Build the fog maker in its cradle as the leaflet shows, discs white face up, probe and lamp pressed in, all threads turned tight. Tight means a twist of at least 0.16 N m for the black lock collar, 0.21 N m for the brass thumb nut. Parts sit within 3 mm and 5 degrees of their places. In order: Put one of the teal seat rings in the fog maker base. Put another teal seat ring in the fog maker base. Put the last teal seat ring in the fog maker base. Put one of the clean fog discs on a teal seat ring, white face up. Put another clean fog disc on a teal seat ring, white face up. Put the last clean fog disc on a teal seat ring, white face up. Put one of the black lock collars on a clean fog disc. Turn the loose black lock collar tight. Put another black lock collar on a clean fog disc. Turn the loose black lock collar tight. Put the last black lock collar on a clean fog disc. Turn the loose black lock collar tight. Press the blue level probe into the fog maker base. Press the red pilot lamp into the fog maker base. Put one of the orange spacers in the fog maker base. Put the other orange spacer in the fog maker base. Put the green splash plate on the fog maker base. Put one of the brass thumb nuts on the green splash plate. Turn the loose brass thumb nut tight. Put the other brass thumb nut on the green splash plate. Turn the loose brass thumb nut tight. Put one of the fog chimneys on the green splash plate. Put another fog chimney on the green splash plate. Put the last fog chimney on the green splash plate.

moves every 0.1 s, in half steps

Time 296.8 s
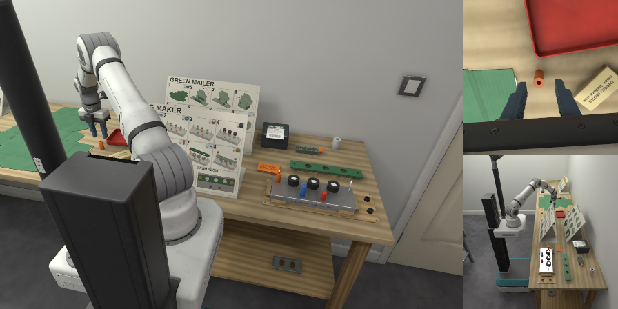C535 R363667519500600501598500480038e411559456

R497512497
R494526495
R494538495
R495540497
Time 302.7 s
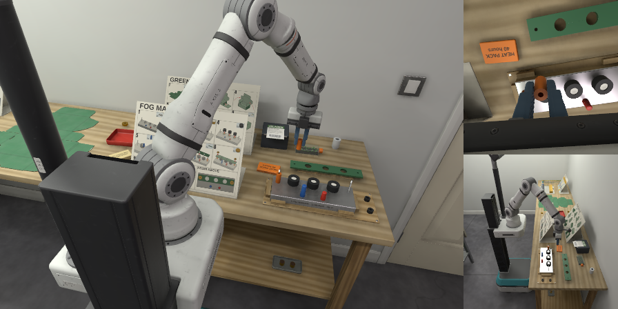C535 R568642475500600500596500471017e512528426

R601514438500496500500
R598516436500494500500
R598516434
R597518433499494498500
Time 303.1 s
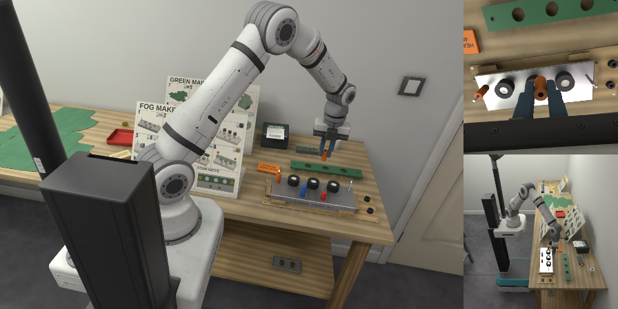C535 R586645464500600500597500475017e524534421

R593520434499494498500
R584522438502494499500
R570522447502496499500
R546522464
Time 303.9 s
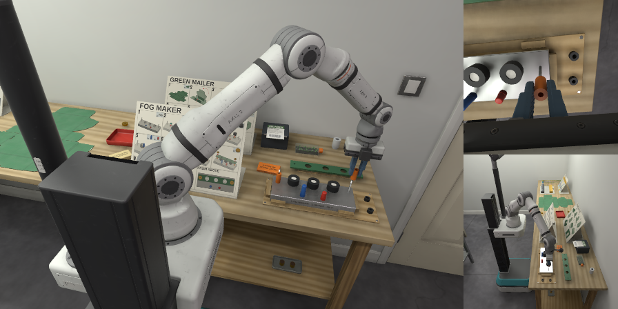C535 R609652447501600501598500479017e537544415

hold
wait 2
R500508500
R499514502
R501518502
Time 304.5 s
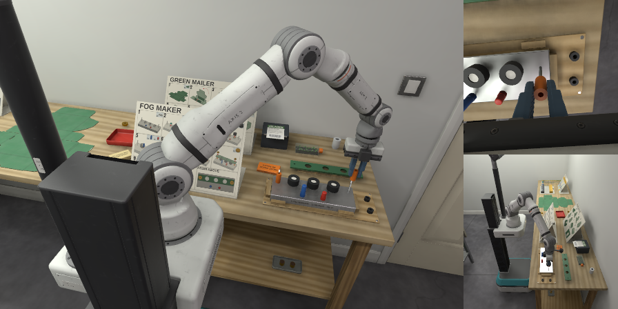C535 R609653447500600501598500479017e537545416

R501514502
R500510500
hold
hold
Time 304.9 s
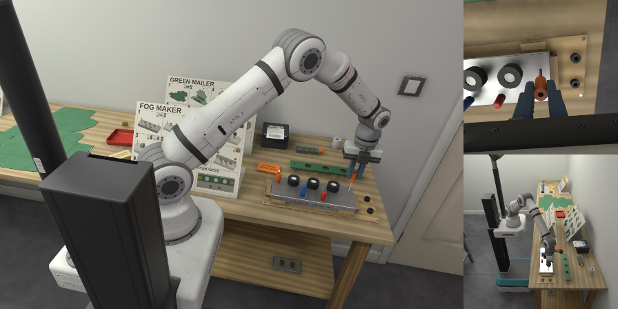C535 R609656448501600501598500479017e538546416

hold
R499508498
R499520498
R500534500
R501540502
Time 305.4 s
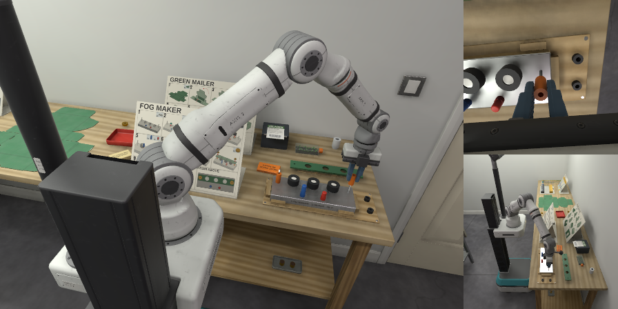C535 R609659447500600500598500479017e539547417

R500542500
R499540498
R500532500
R500524500
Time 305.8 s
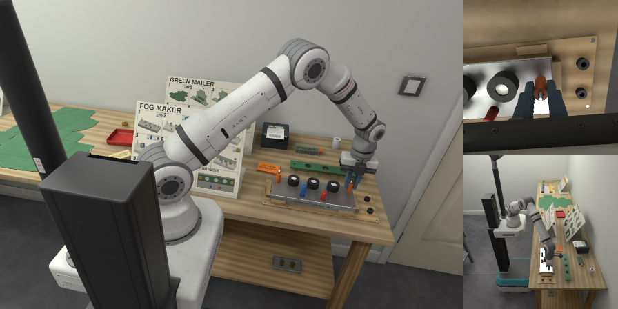C535 R609667447500600500598500479017e542551418

R500512500
R500504500500500500510
hold
hold
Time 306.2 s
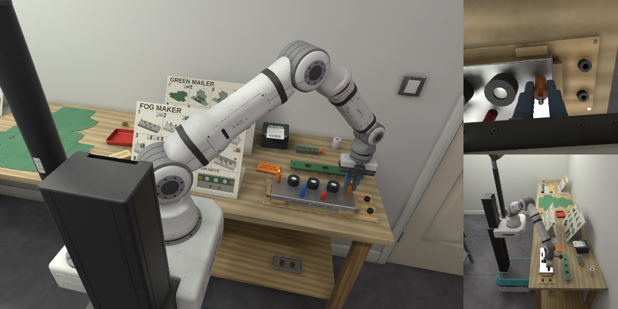C535 R609669447500600501598500479017e542552418

hold
R500496500
R500486500
R500470500
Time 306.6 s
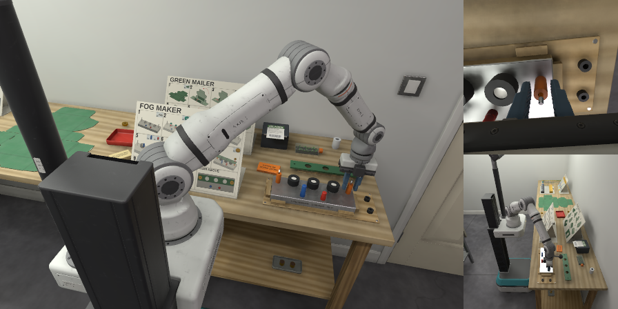C535 R609668448500600500598500479027e542552418

R500450500
R500436500500502500540
R498442509500508500540
R496462522500518500540
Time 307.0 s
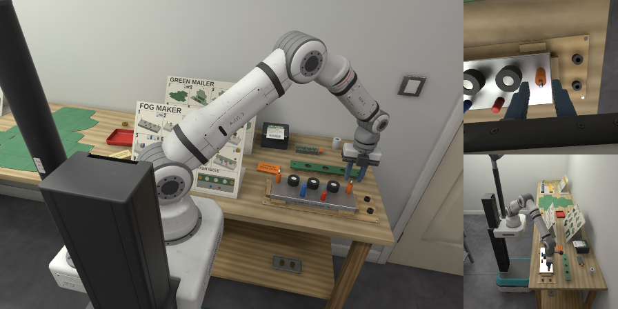C535 R609658448501600501598500478031e538546417

R490490546500538500532
R487510564500560500500
R484520575500582500500
R485520577500596500500
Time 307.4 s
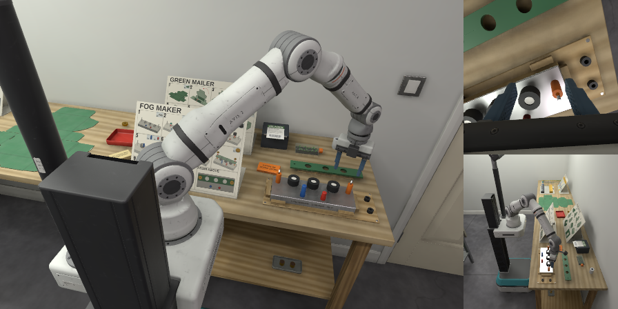C535 R606657459501600500582500443067e537548422

R484522575500604500500
R484520575500604500500
R484522575500598500500
R484520575500590500500
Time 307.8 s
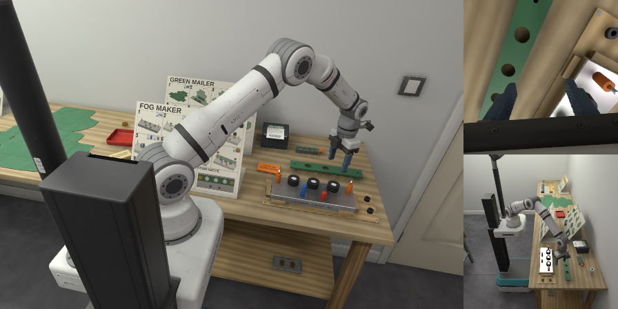C535 R603662475500600500525500403067e537555431

R486520567502574499500
R487518556502556499500
R492514538502536499500
R496512522500520500500
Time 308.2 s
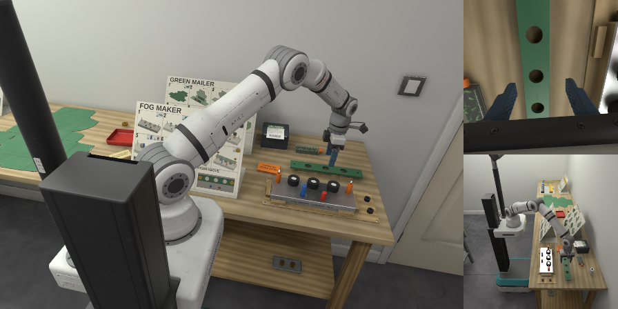C535 R601665486500600500484500401067e536560438

R499508511500508500500
hold
hold
hold
R499512498
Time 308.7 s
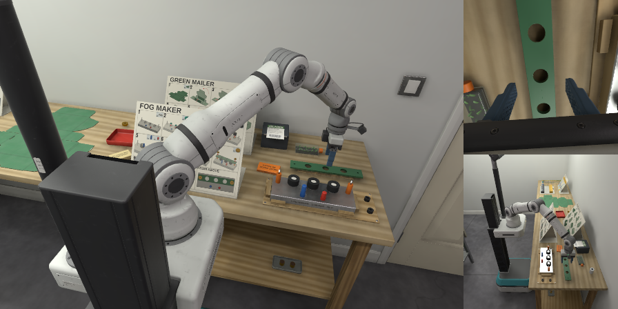C535 R600666488500600500480500402067e536562439

R500528500
R498546501
R499550502
R498546501
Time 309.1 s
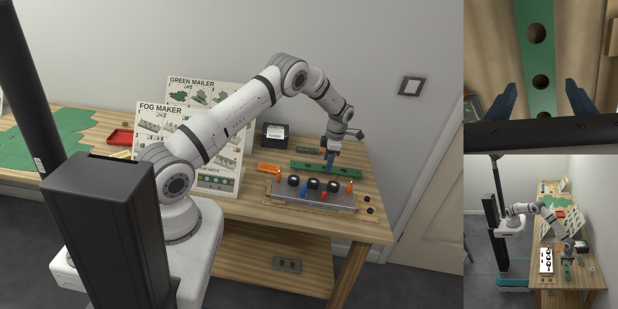C535 R600674488500600500480500402067e538566440

R500532500
hold
R500504500
hold
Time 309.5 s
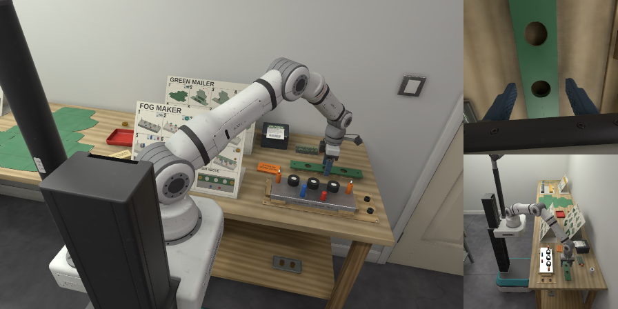C535 R600679488500600500480500402067e539569440

hold
R500500500500500500460
R500498500500500500460
R500498500500500500460
R500498500500500500460
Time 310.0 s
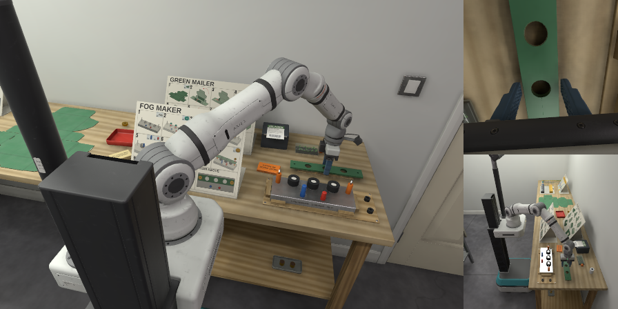C535 R600678488500600500480500402050e539569440

R500500500500500500460
R500500500500500500490
R499494498500500500490
R499482498500500500490
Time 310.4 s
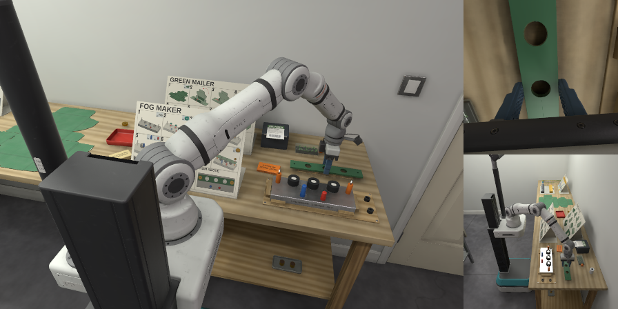C535 R600678488500600500480500402047e539568440

R492466488
R479450469
R466442447
R456438434500502500500
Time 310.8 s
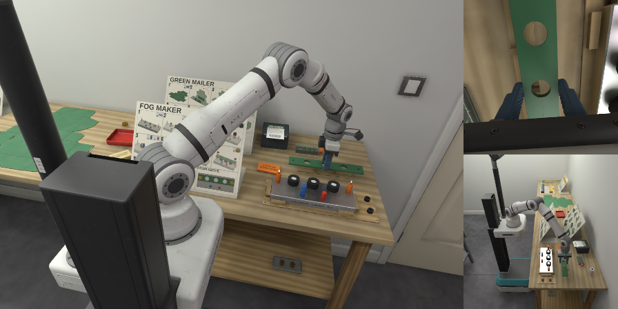C535 R596668481501600500480501402047e535558437

R452440428
R452438428
R452440428499502502500
R451446425
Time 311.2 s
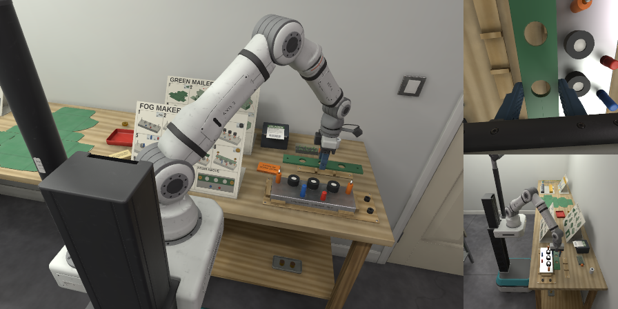C535 R586656466500600501479501402047e527541427

R452464428
R458488435
R470508453500498500500
R484518473
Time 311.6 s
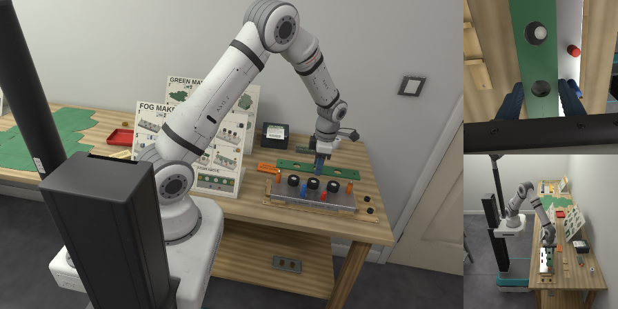C535 R579655454500600501479501402047e522531420

R493514490
hold
hold
hold
R500506500
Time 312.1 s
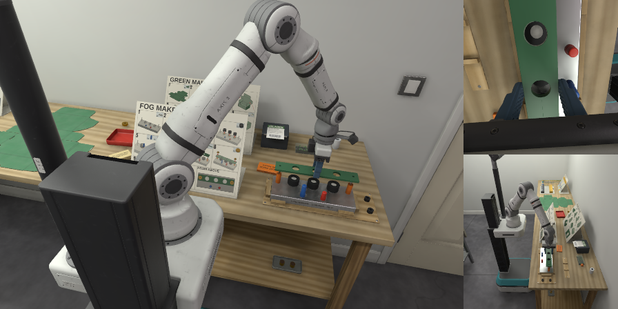C535 R578656454500600500479501402047e522532419

R500510500
R502512499
R502510499
R500510500
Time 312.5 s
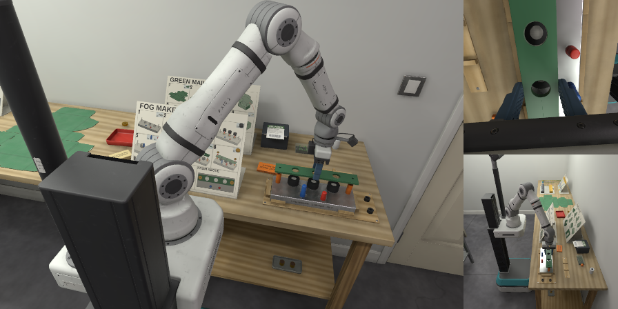C535 R578658454500600500479500402047e523533420

R500508500
hold
R500502500
hold
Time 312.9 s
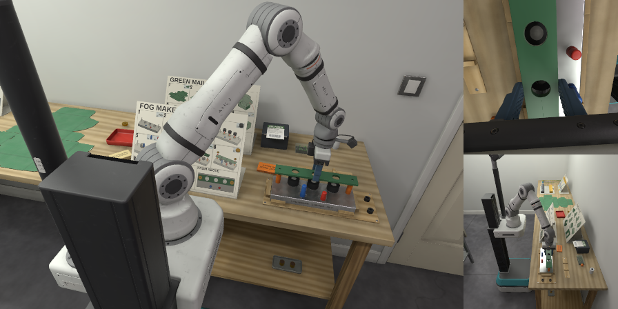C535 R578660454500600500479501402047e524533420

hold
hold
R499504498
R499512498
R500516500
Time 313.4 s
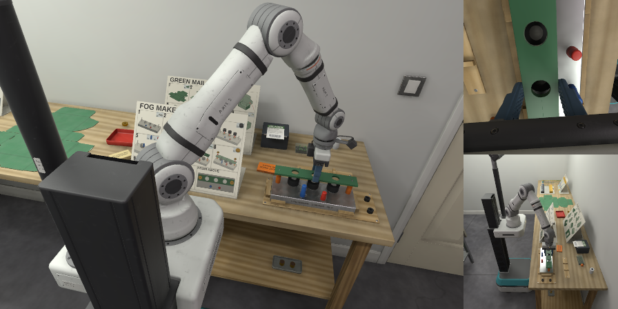C535 R578660454500600500479501402047e524534421

R500514500
R500508500
R500504500500500500510
R500500500
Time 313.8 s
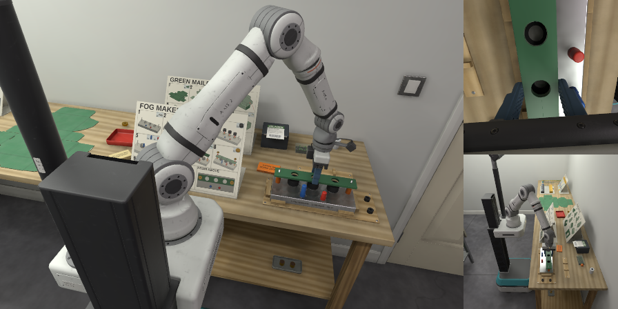C535 R578663454500600500479500402047e525535421

hold
hold
R500496500
R498486501
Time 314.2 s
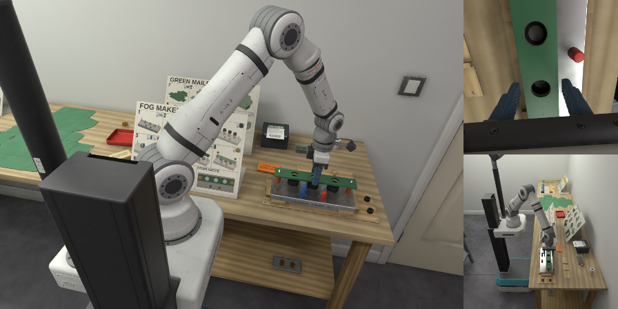C535 R578663454500600500479500402057e525535421

R494470500500498500492
R469452494500494500500
R443442489500490500500
R413440488500486500500
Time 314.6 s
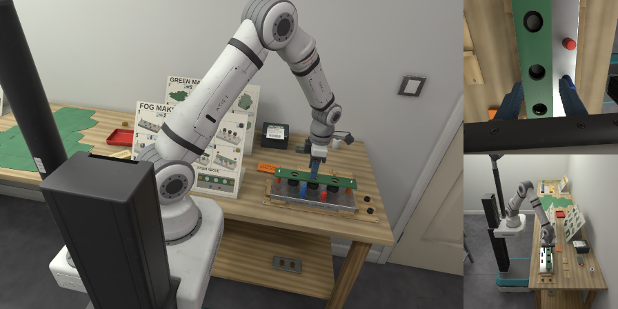C535 R573655453500600500483501401049e519529418

R397446488500482500500
R388454488498478501500
R385460491498476501500
R384464496499476502500
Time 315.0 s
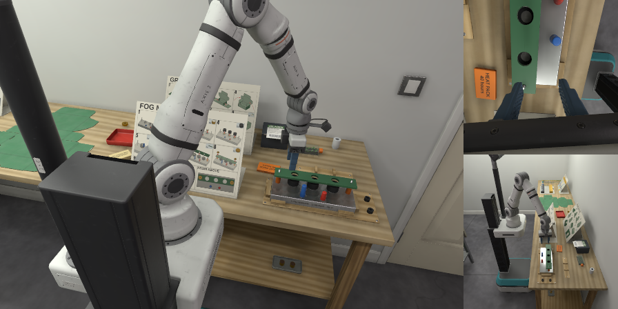C535 R551645451501600500497500400049e502517413

R381468499501476502500
R380472503501474502500
R380474510501472502500
R382478515499472502500
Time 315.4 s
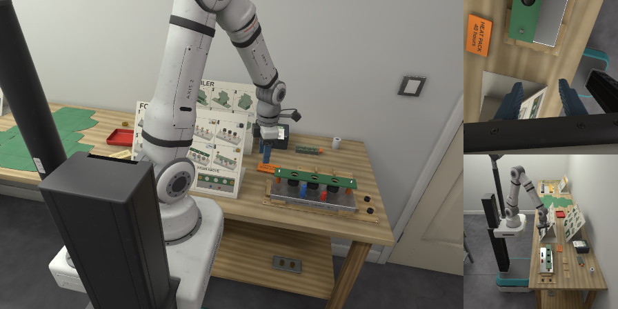C535 R527639451501600500515500401049e485510407

R381482520499470502500
R382486524501470502500
R381490526501470502500
R381494528501468502500
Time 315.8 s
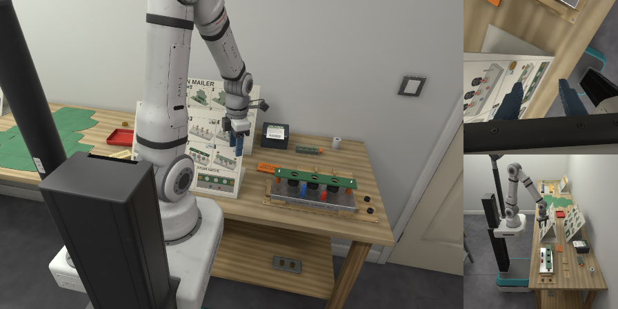C535 R504636455501600500534500406049e474507402

R380498530501468502500
R382502532501468502500
R382504530501468502500
R381510528501468502500
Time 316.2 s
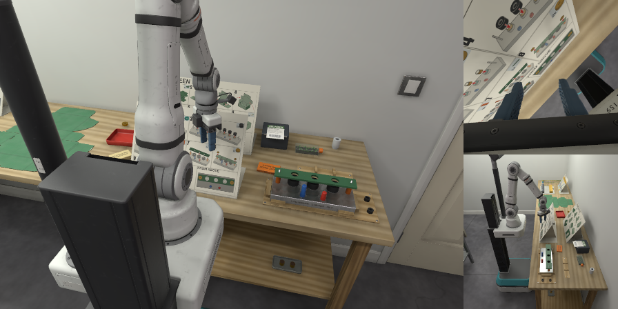C535 R480636461501600500554500416049e467507402

R379514527501470502500
R378518525501470502500
R379520522501470502500
R381522520501472502500
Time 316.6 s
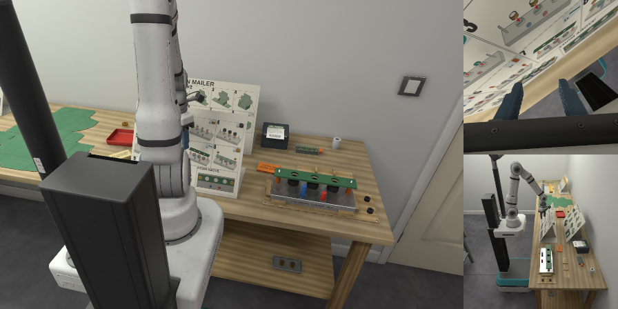C535 R459639465501600500569500427049e462508408

R381524520501472502500
R380528518499474502500
R380530516499474502500
R380530516501476502500
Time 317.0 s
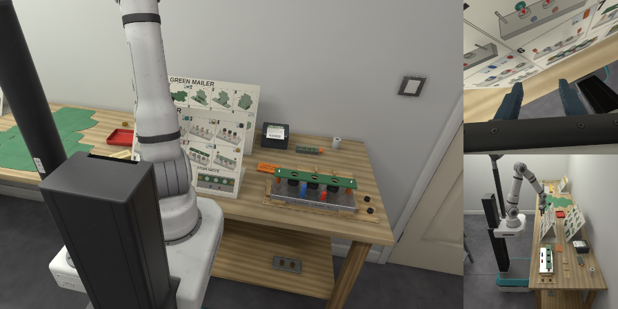C535 R433645468501600500582499443049e452511417

R380532518501476502500
R381532520501478502500
R381532520501478502500
R381532520501480502500
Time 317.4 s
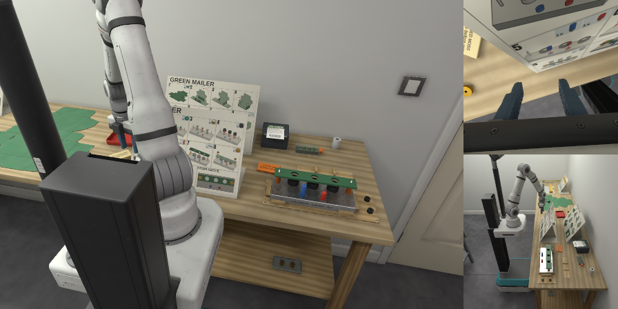C535 R409651472501600500590500457049e439517425

R381534522501480502500
R382536524501482502500
R382536525501482502500
R382538524501484502500
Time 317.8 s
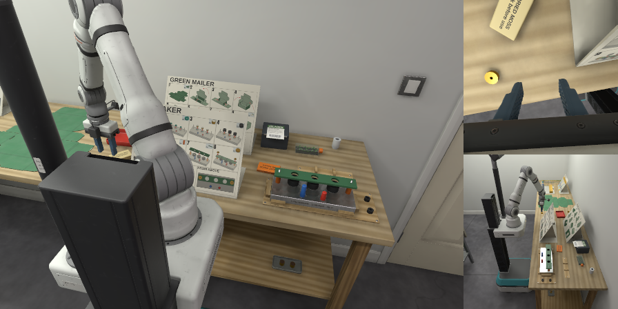C535 R386657476500600500595500469049e424526432

R386540524501484502500
R400544522501488502500
R418544519501490502500
R447540511
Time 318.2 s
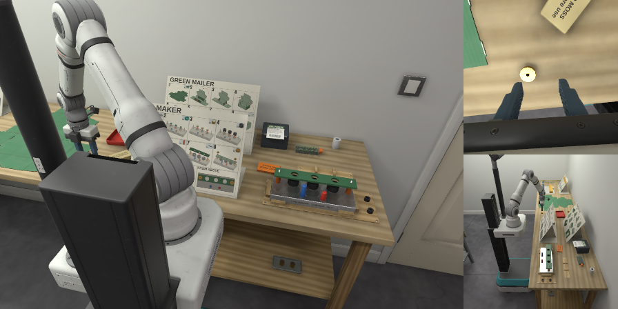C535 R366665480500600500597500478049e411538437

R473530506500496500500
R490516503
hold
R499500502501500502500
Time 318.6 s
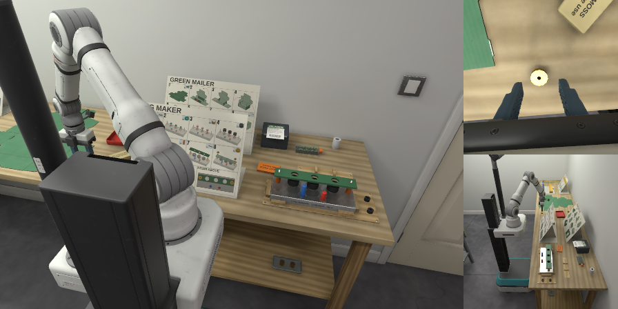C535 R362670481500600500598500479049e408542438

hold
hold
R499512498
R497528497
